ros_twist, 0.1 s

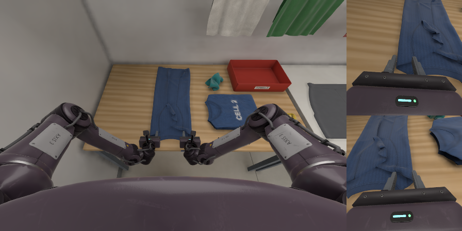R 474 -90 48, 82 0 -57, 0 -100 0, 42. L 476 128 47, 82 0 -57, 0 -100 0, 42. Base. Head 0 58. Camera 125 0 821, 53 0 -85, 0 -100 0

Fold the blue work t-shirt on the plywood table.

right_twist: {linear: {x: 0.009, y: -0.009, z: -0.017}, angular: {x: 0.00, y: 0.00, z: 0.00}}
right_gripper: {position: 0.042}
left_twist: {linear: {x: 0.020, y: 0.011, z: -0.018}, angular: {x: 0.00, y: 0.00, z: 0.00}}
left_gripper: {position: 0.042}
cmd_vel: {linear: {x: 0.000, y: 0.000}, angular: {z: 0.00}}
head: {pan: 0.00, tilt: 0.00}
